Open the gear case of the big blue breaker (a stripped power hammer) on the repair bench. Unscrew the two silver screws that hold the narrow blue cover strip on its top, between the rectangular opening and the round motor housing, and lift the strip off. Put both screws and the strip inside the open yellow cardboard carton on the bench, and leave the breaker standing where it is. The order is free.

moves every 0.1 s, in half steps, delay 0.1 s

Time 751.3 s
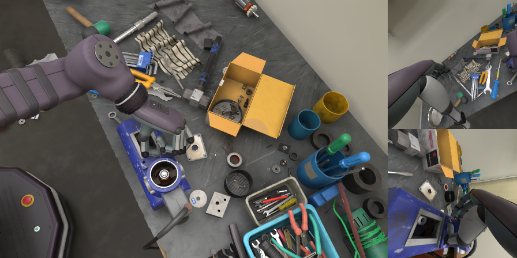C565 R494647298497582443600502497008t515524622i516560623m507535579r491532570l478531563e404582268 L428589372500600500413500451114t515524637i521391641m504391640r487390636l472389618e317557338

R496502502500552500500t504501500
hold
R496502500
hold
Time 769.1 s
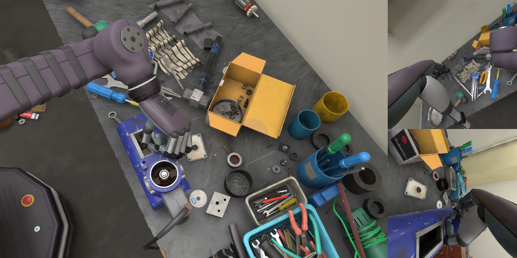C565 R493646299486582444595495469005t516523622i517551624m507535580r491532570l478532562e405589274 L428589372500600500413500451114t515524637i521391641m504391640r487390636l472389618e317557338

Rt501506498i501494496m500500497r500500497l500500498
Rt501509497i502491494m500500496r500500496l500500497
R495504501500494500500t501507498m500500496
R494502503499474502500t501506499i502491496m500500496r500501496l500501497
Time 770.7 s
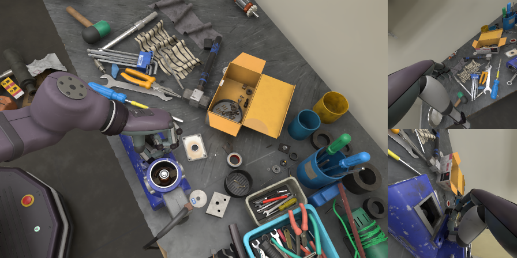C565 R495646299540581457577496564000t517531620i517549623m507537566r491536557l477536552e394564245 L428589372500600500413500451114t515524637i521391641m504391640r487390636l472389618e317557338

Rt500498500i500501500m500499501
R494506499499492502500t499495501i499503500
Rt499492501i499508499m500499502r500499502l500499501
Ri499509500m500499507r500498506l501498505
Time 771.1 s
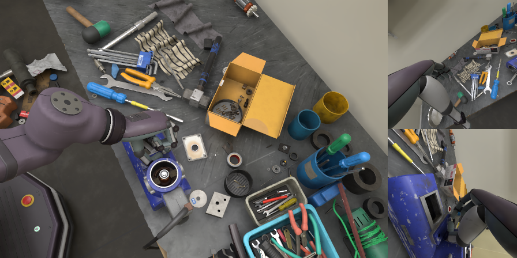C565 R494647299544581463567497574003t516527621i517554622m507536567r491535558l477534553e393562239 L428589371500600500413500451114t515524637i521391641m504391640r487390636l472389618e317557338

Rt500495501i499508500m500498508r500499508l501499506
Rm500500508r500499507l500499506
R503502499501512498500t502498501i500501500m499500507r500499507l500499505
R505500499501542498500t502502500i501494498m499501503r500499503l500499502
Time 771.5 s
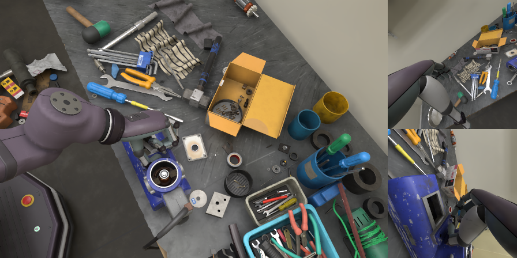C565 R494647300544581463567497574008t514525620i516562622m507535576r491533566l478533560e393562239 L428589372500600500413500451114t515524637i521391641m504391640r487390636l472389618e317557338

R507500500501574498500t502506500i501490497m500501497r500500498l500500498
R506500501499594497500t502508499i501490496m500500496
R503500502499604497500t502499501i500502502m500500503r500500502l500500502e529564619
R501500503499606497500t502495502m500499504r500499504
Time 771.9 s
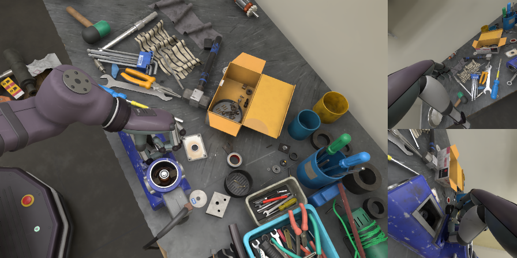C565 R495647299525582448592496539000t515530620i517554620m507535576r491533567l478532560e395568253 L428589372500600500413500451114t515524637i521391641m504391640r487390636l472389618e317557338

R500500500498606499500t502494503m500500503
R500502500500604500500t502495502m500501502r500500501
R497504501500594500500t502502501i500495500
R495504501500566500500
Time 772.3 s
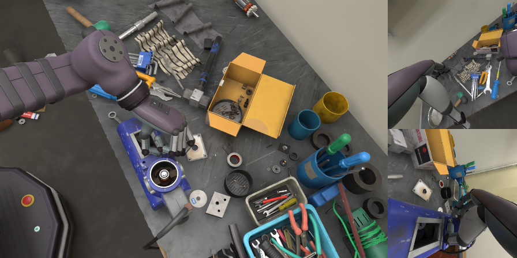C565 R494647298494582443599496484006t515525621i517558623m507535580r491532570l478532563e403583270 L428589372500600500413500451114t515524637i521391641m504391640r487390636l472389618e317557338

Ri500495500
Rt502503500i500499499
Rt501499500i500498499
Rt501502499i501494497m500500498r500500498l500500499
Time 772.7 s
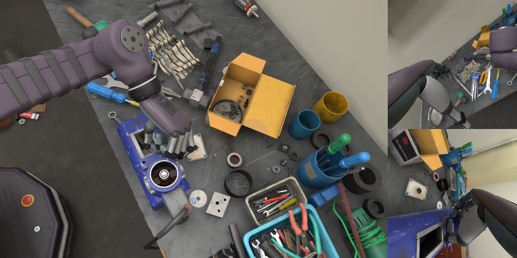C565 R493647299486582444595495469003t515528621i516558623m507535580r491532570l478532563e405590275 L428589372500600500413500451114t515524637i521391641m504391640r487390636l472389618e317557338

Rm500500496r500500497l500500497
Rm500500496r500500496
Rm500500496r500501497l500500497
Rt501502500i500497499m500500497r500501497l500501497
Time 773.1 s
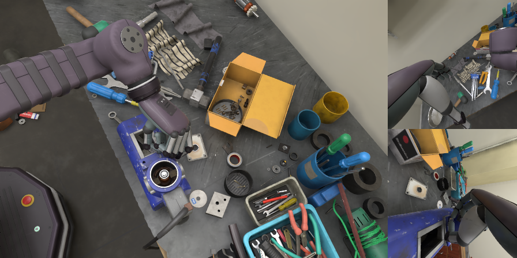C565 R493647299486582444595495469000t515530620i517553621m507535576r491532566l478532560e405590275 L428589372500600500413500451114t515524637i521391641m504391640r487390636l472389618e317557338

Rt501503500i500496499m500501497r500501497
Rt502504500i501496499m500501497r500501497l500501498
Rt502505499i501495498m500501497r500501497l500501498
R498502496500486500500t502506499i501494498m500500497l500501498
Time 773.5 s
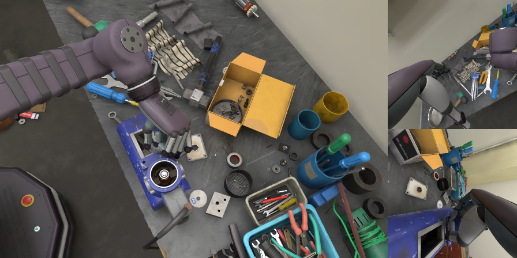C565 R493647299486582444595495469000t516531620i517552621m507536571r491534562l478533556e405590275 L428589372500600500413500451114t515524637i521391641m504391640r487390636l472389618e317557338

R498502496500466500500i501493498r500501498l500501498
R495502497499446502500t502507498i501493497m500500498r500501498l499501498
R495502497499436502500t502508498i502492496m500501498r500501498l499501498
R495502497499432502500m500501498r500501498
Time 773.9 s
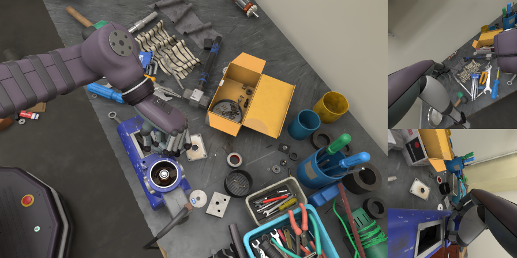C565 R493647299499581442600496492000t517532620i517551622m507537568r491535560l477535554e401580269 L428589372500600500413500451114t515524637i521391641m504391640r487390636l472389618e317557338

R495502497500432500500
R495504497500430500500
R495504497502430501500
R495504497501430503500
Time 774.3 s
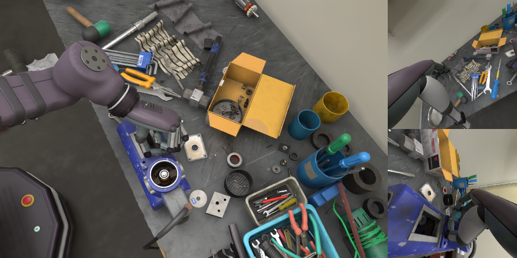C565 R494647299521581445595496530000t517532620i518551622m507537567r491536558l477535553e396570257 L428589372500600500413500451114t515524637i521391641m504391640r487390636l472389618e317557338

R495504497501430503500t500508498i500491496m500500499r500500499l500501499
R495504497499430502500
R496502495500432500500t500507498i501492496l500500499
R496504495500446500500t501503499i501496498
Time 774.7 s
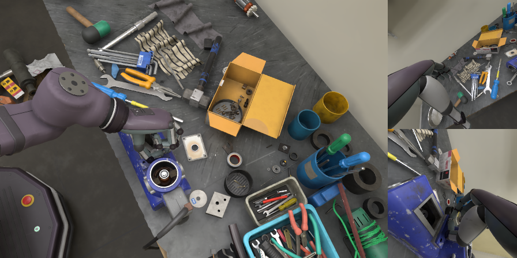C565 R495647299537581455580497560000t516532620i517551622m507537566r491536557l477536552e394565247 L428589372500600500413500451114t515524637i521391641m504391640r487390636l472389618e317557338

Rt500499500i501500500m500500501r500500501l500499501
Rt500497500i500502500l500500501
Rt500494502i500504500
Rt500493501i499507500m500499504r500498504l500499503
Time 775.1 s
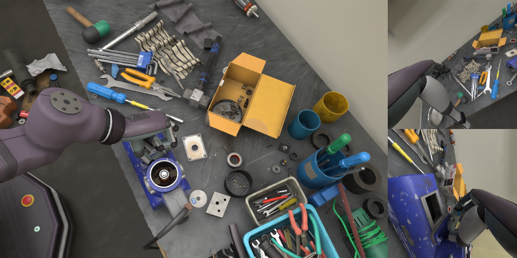C565 R495647299545581463568496574000t516530620i517553622m507537567r491536558l477535553e393562240 L428589372500600500413500451114t515524637i521391641m504391640r487390636l472389618e317557338

R499502497500500500500t500492502i499507501m500498508r500497507l501498505
Rt501492502i499507502m500498509r500497508l500499506
Ri499505502m500499507r500499507l500498505
R502500497500524500500t502494502i499500500m500500505r500499504l500498504
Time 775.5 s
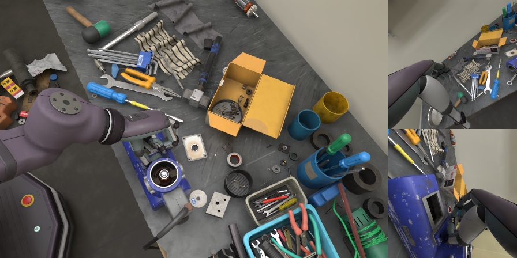C565 R494647300545581463567497574008t515525620i516562623m507535577r491532567l477533559e393562239 L428589372500600500413500451114t515524637i521391641m504391640r487390636l472389618e317557338

R505500496500556500500i500498500r500500503l501498503
R505500499501584498500i500497500
R504502500499598497500t502496502
R502502501499604497500t502497502
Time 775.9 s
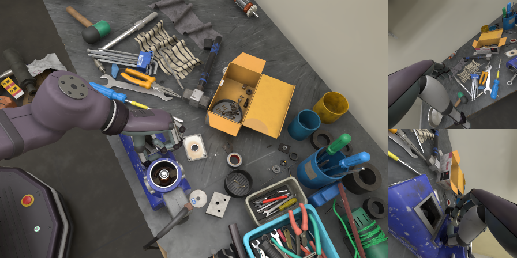C565 R495647299530582450588496546010t515522621i516559623m507535579r491532570l478531562e394566251 L428589372500600500413500451114t515524637i521391641m504391640r487390636l472389618e317557338

R500502500498606499500e543586620
R499504502500606500500t503499502
R497504501500604500500t503499501i500498499
R496506500500584500500t502505500i501495500
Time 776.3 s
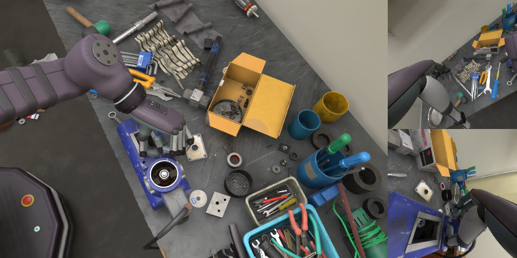C565 R494646298502582442600496498011t514521622i516559623m507535579r491532570l478531562e399576264 L428589372500600500413500451114t515524637i521391641m504391640r487390636l472389618e317557338

R494506503500554500500t502506499i501495500
Ri501495500
Rt502503500i500495500
Rt501502500i500495500
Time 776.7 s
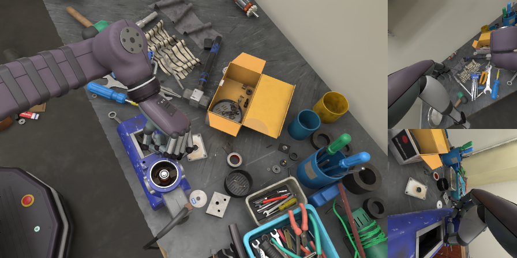C565 R493646298486582444595496469003t515527621i517554623m507535579r491532570l478531562e405589275 L428589372500600500413500451114t515524637i521391641m504391640r487390636l472389618e317557338

Rt501503500i500495500
Rt502504500i501494500
Rt502504500
Rt501499500i501494499
R496506500499500502500t500501499i500497498
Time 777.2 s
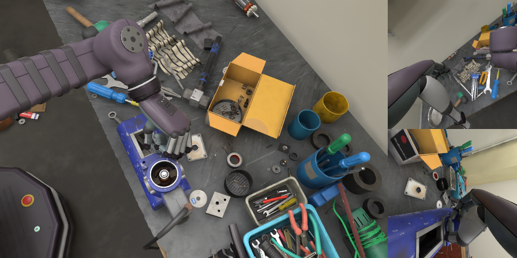C565 R493646299486582444595495469000t516529622i517551624m507535579r491532570l478531562e405589275 L428589372500600500413500451114t515524637i521391641m504391640r487390636l472389618e317557338

Rt501505498i501494496m500500497r500500497l500501498
Rt501509497i502491495m500500496r500500496l500500497
R496504500500488500500i502491495m500500496l500500497
R496504500500468500500t501508497i502490495m500500496r500501496l500500497
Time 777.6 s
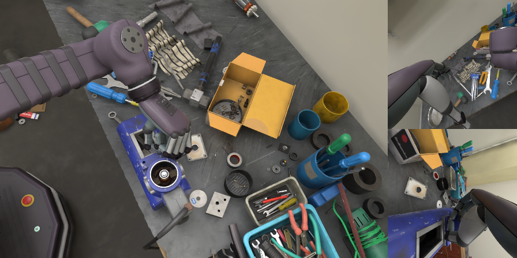C565 R493647298485581444595496469000t516531621i517550622m507535576r491533567l478532560e405590275 L428589372500600500413500451114t515524637i521391641m504391640r487390636l472389618e317557338

R496504500500448500500m500500496l500501497
R496502500499436502500m500500496r500501497l500501497
R493502500499432502500m500500496r500501497l500501497
R493502500499430502500
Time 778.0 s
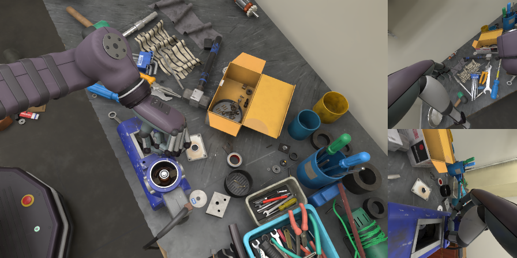C565 R494647298504581441600496500000t516531620i518549622m507535570r491534562l478533556e399577267 L428589372500600500413500451114t515524637i521391641m504391640r487390636l472389618e317557338

R493502500501430503500m500501497r500501497l500501497
R494504499502430501500
R494502499502430501500t501508498m500501498r500501497l499501498
R492502498502430501500m500502498r500501498l499501499
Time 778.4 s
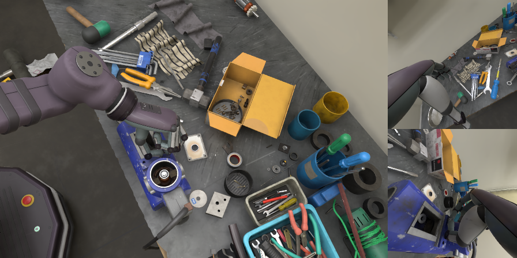C565 R495646299525581447593496537000t517531620i518550622m507536567r491535559l478534553e395568254 L428589372500600500413500451114t515524637i521391641m504391640r487390636l472389618e317557338

R492504498499430502500
R492504498499430502500t501507498r500501499l500501500
R492504498499444502500t500503499i500495498
R495504497502464501500t500499500i500499500m500499501r500499500l500499500
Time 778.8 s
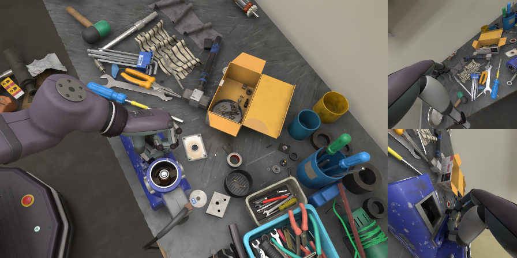C565 R495646299542581459573497569000t517532621i517551623m507538566r491536557l477535552e393563242 L428589372500600500413500451114t515524637i521391641m504391640r487390636l472389618e317557338

Rt500497500i500502500r500499501l500499500
R497504498t499495501i500503499
R498504499500498500500t499492501i499507500m500499504r500499504l500499503
Rt499492501i499508500m500499507r500498506l501498506
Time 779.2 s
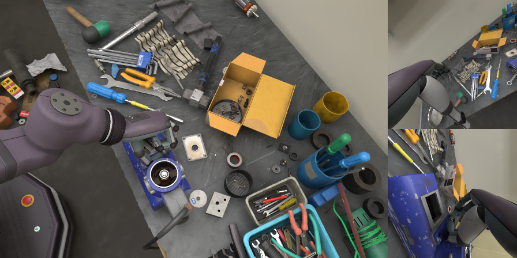C565 R495647299545581463567497574002t516529621i517554622m507537567r491535558l477534552e393562240 L428589371500600500413500451114t515524637i521391641m504391640r487390636l472389618e317557338

Rt500492501m500498509r500497508
Rt501494501i499505501m499500507r500499507l500499506
R502500497500522500500t502495502i500500501m499500506r500499505
R504500498501554498500t503497502i500498500r500500503l500500503
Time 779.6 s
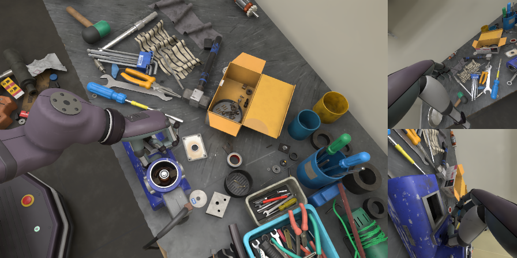C565 R494647300545581463567497574011t514523620i516562623m507535577r491533568l478532560e393562240 L428589372500600500413500451114t515524637i521391641m504391640r487390636l472389618e317557338

R505500499501582498500l500500502
R504500500499598497500r500500501
R502502501499604497500t503498502
R499502502498606499500t503499502
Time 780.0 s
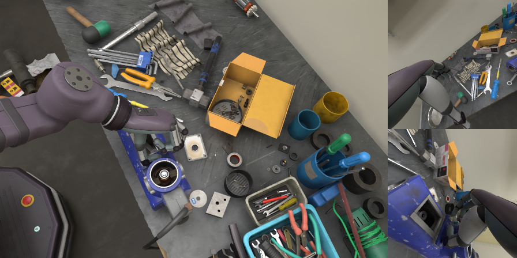C565 R495647298523581447594496535012t514521622i516560623m506535579r491532570l478532563e395568255 L428589372500600500413500451114t515524637i521391641m504391640r487390636l472389618e317557338

R499502502498606499500t504500502
R499502502500604500500
R496504502500586500500t503505500i501495500m500500501
R494506503500556500500t502506499
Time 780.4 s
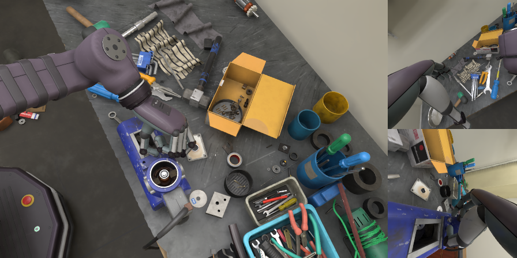C565 R494646298495581442599496486011t515521623i516560623m506535579r491532570l478532563e400580269 L428589372500600500413500451114t515524637i521391641m504391640r487390636l472389618e317557338

Ri501495500
Rt502499500i500495500
Rt501497500i500495500
Ri501494500
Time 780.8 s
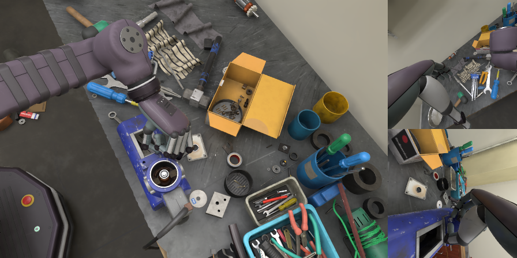C565 R493646299486582444595495469005t515525621i516555623m506535580r491532570l478532563e404589276 L428589372500600500413500451114t515524637i521391641m504391640r487390636l472389618e317557338

Ri501494499
Ri501494499
Ri500494499
hold
Rt500501500i500498499
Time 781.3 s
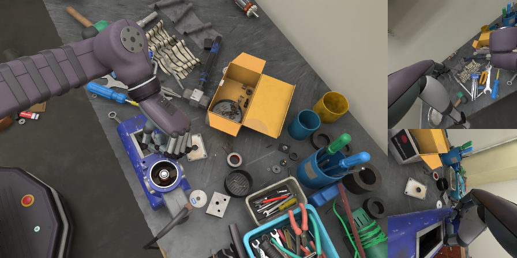C565 R493646298486581444595495469004t515523621i517551623m506535580r491532570l478532563e404590276 L428589372500600500413500451114t515524637i521391641m504391640r487390636l472389618e317557338

Rt501505499i501495497m500500498r500500498l500500498
Rt501508498i501492495m500500496r500500496l500500497
Rt501508498i502491495m500500496
R496502500500490500500t501507498i502490495m500500496r500500496l500501497
R495502501500470500500i502490496m500500496r500501496l500501497
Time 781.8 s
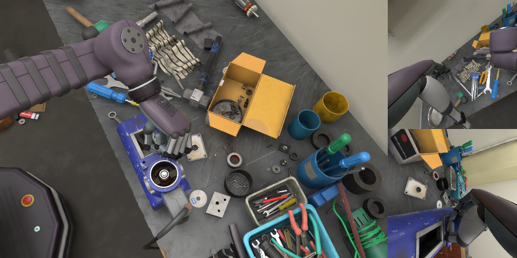C565 R493647298486581444595495470000t516530620i518549621m507535575r491532566l478532559e404589276 L428589372500600500413500451114t515524637i521391641m504391640r487390636l472389618e317557338

R493502500500450500500m500500496l500501497e469430449
R493502500499436502500t501505498m500500496r500501497l500501497
R493504500499432502500m500500496r500501497l500501497
R493504500499430502500m500501496r500501497l500501497
